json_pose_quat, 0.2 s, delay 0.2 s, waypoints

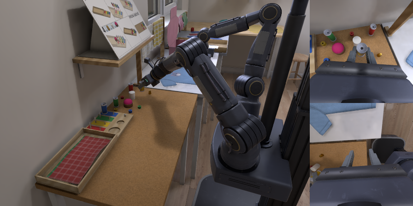R 344 -324 892, 9 1 -100, -99 -9 -9, 46. L 611 -139 853, 71 -17 -68, -23 -97 0, 28. Base. Camera 104 907 1405, 33 -80 -50, -93 -37 -1
{"right": {"position": [0.344, -0.324, 0.892], "rotation": [0.033, -0.737, 0.674, -0.031], "gripper": 0.046}, "left": {"position": [0.611, -0.139, 0.853], "rotation": [0.047, 0.912, -0.107, 0.394], "gripper": 0.028}, "base": [0.000, 0.000, 0.000]}

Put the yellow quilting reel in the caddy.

{"right": {"position": [0.343, -0.323, 0.892], "rotation": [0.039, -0.737, 0.674, -0.035]}, "left": {"position": [0.622, -0.076, 0.853], "rotation": [0.033, 0.915, -0.074, 0.395], "gripper": 0.024}}
